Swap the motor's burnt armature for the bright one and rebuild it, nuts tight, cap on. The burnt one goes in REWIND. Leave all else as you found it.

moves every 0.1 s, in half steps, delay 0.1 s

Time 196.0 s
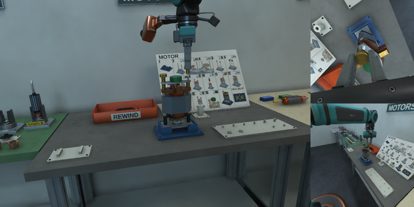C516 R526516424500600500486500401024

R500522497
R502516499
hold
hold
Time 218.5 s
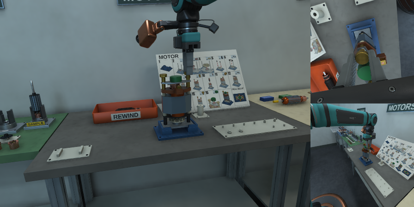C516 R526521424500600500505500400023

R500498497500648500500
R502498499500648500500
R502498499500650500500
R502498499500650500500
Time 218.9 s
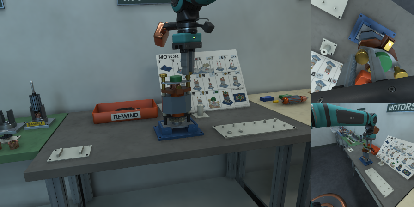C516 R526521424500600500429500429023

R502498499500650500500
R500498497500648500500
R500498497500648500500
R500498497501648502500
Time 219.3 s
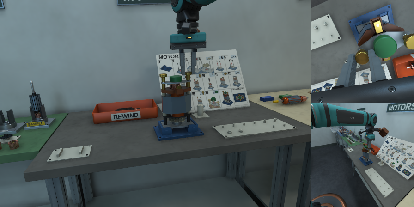C516 R526521424500600500400500505023

R500498497501650502500
R502498499501650502500
R502498499500650500500
R502498499500648500500
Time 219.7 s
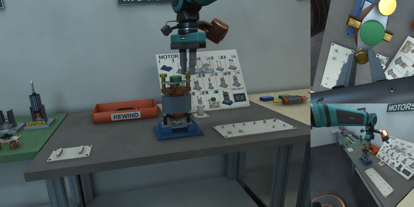C516 R526521424500600500437500578023

R502498499500648500500
R500498497500648500500
R500498497500650500500
R500498497500650500500
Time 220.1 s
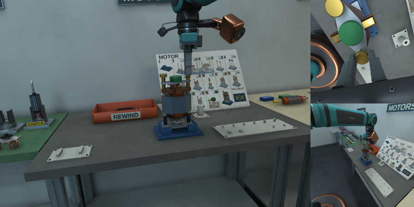C516 R526521424500600500515500599023

R502498499501642502500
R502498499501602502500
hold
R502498499500522500500
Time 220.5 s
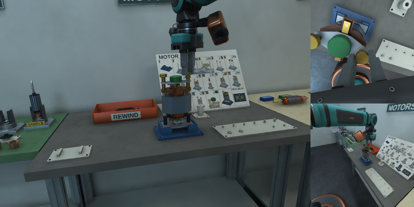C516 R526521424500600500577500564023

R502498499500506500500
hold
hold
R500498497500456500510
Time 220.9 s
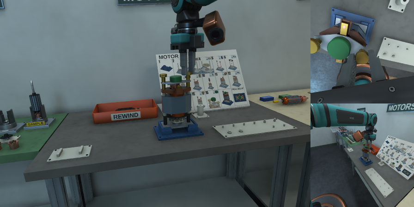C516 R526521424500600500580500560023

R500498497500412500500
R500498497500374500500
R502498499500362500500
R502498499500358500500
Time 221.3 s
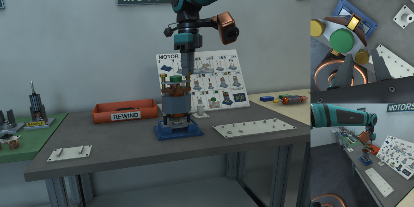C516 R526521424500600500544500590033

R500498500500358500500
R499498498502358499500
R500498497502358499500
R500496497503358500500
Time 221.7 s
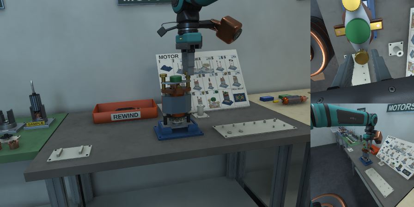C516 R526521424500600500467500594033

R500496497501358502500
R500498497501358502500
R500498497500358500500
R502498499502358499500
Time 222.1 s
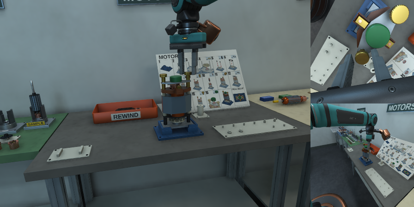C516 R526521424500600500409500542033

R502498499500358500500
R502498499501358502500
R500498497501358502500
R500496497501358502500
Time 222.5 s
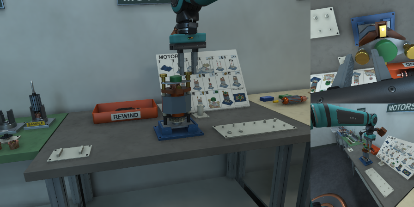C516 R526521424500600500407500464033

R500496497500358500500
R502498499500358500500
R502498499500358500500
R502498499500358500500
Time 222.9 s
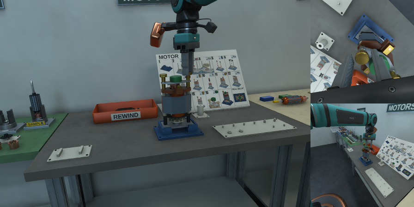C516 R526521424500600500460500408033

R500498497500358500500
R499498498498358501500
R499498498498358501500
R502498499500358500500
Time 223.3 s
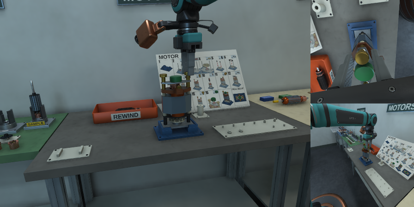C516 R526521424500600501538500407033

R502498499500372500479
R502498499500444500500
R500498497499530498500
R500498497499596498500
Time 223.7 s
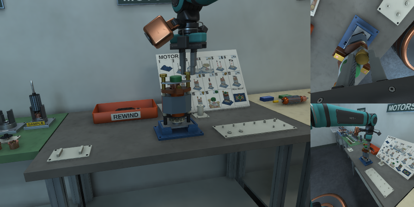C516 R526521424500600500582501443024

R500498497500626500500
R500498497500634500500
R500498497500636500500
R500498497500636500500
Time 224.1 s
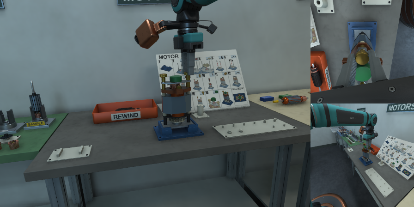C516 R526521424500600500529500404024

R500498497500636500500
R500498497500636500500
R500498497501636502500
R502498499501636502500
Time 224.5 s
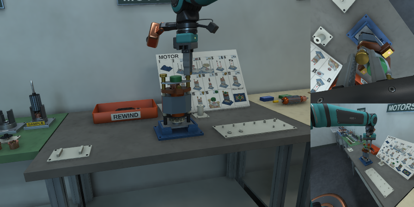C516 R526521424500600500455500411024

R502498499501636502500
R502498499500636500500
R502498499500638500500
R500498497500638500500
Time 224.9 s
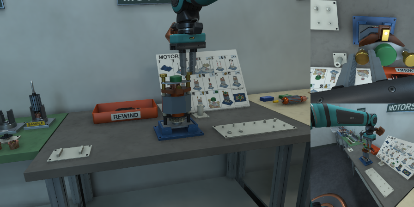C516 R526521424500600500406500466024

R500498497500638500500
R502498499500638500500
R502498499500638500500
R502498499500638500500
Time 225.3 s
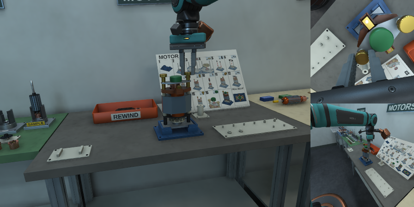C516 R526521424500600500409499541023

R502498499500632500500
R500498497500596500500
hold
hold
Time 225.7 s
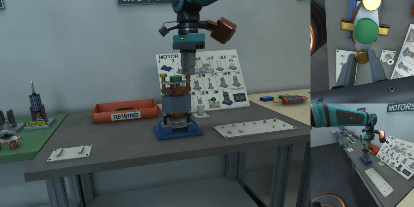C516 R526521424500600501453499588024

R502498499500506500500
hold
hold
hold
R502498499500528500500
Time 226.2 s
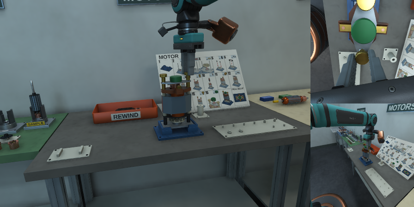C516 R526521424500600501457499590023

R502498499500550500500
R500498497500550500500
R499498498500534500500
hold
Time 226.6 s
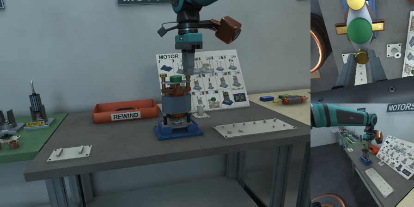C516 R526521424500600501470500595023

hold
hold
hold
R502498499500502500511
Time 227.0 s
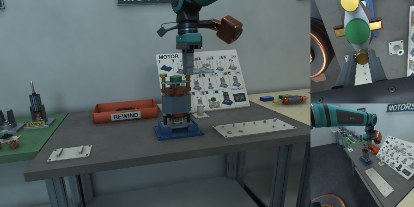C516 R526521424500600500480500598024

hold
hold
hold
hold
hold
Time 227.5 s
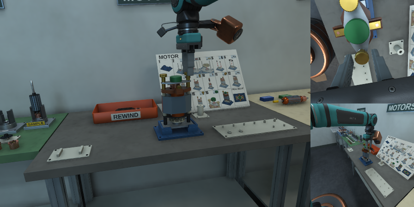C516 R526521424500600500480500598035

R500488497
R498478497
R492470496500502500500
R484470494500502500518
R463478492
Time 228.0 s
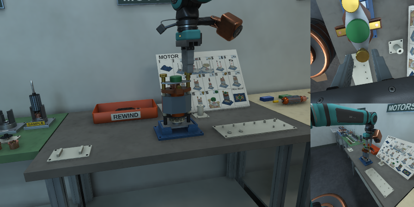C516 R526519424500600500481500598035

R446488490500504500500
R443496489
R453502489
hold
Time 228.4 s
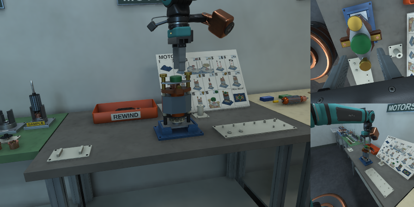C516 R518516423501600500482500598053

hold
hold
R499498498
hold
hold
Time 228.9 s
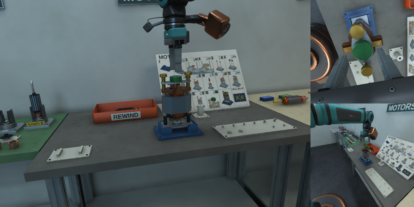C516 R515517422500600500483500598053

R502514499
R502530499
R502542499
R500542500
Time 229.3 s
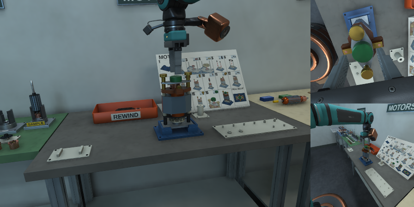C516 R515520422500600500483500598053

R502528499
R502514499
hold
hold
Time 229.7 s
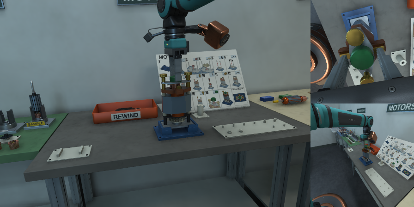C516 R515525422500600500483500598053

R500498497500500500460
R500498497500500500460
R500498497500500500460
R502498499500500500490
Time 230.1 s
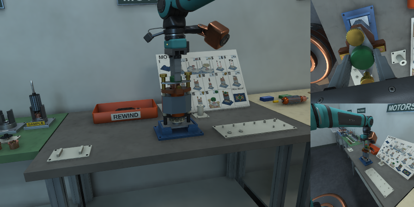C516 R515525422500600500483500598040

R502498499500500500490
R502498499500500500490
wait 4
R502492499
R502488499
hold
hold
hold
R500500497
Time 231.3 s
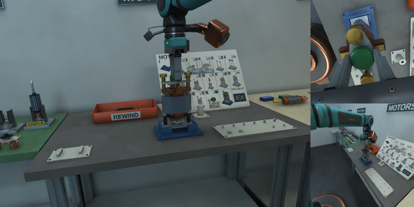C516 R515524422500600500483500598040

R500506497
R500512497
R500518500
R502518499
R500524500
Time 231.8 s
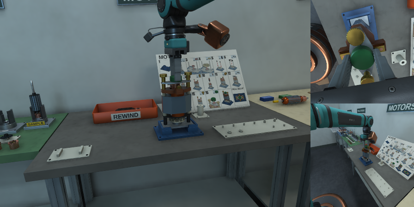C516 R515524422500600500483500598040

R500528500
R500532500
hold
R502528499
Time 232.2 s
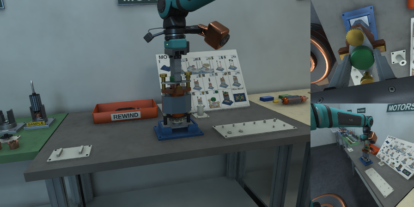C516 R515525422500600501483499598040

R502514499
R502504499
R502502499
hold
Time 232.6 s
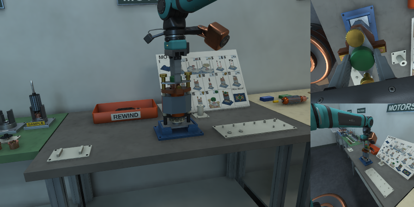C516 R515525422500600500483500598040

hold
hold
R502498499
R502494499
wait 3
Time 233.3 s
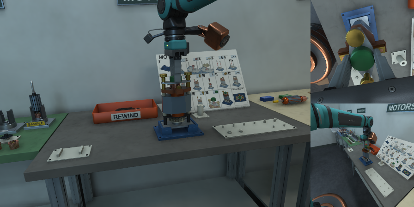C516 R515525422500600500483500598040

R500494497500500500513
hold
hold
hold
R502494499
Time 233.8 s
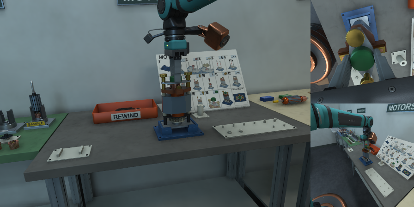C516 R515525422500600500483500598046

hold
hold
hold
R500480497
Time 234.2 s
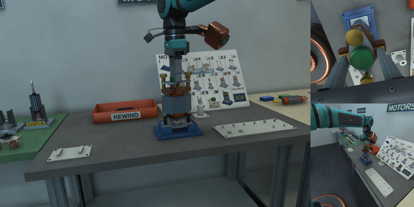C516 R515525422500600500483500598053

R500458497
R503430488
R506410474501500502540
R511408440500500500540
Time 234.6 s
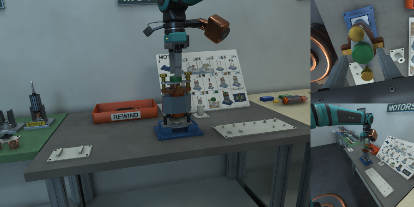C516 R515518422500600500483500598057

R516416412500500500540
R517442407500500500521
R514466421
R509486451
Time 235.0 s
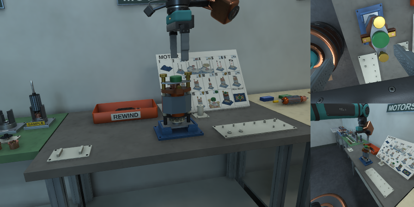C516 R518506409500600501483499598110

hold
R503498490
hold
hold
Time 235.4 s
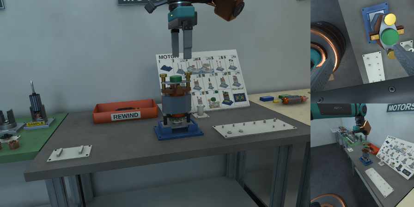C516 R518505405500600500483500598110

hold
hold
hold
hold
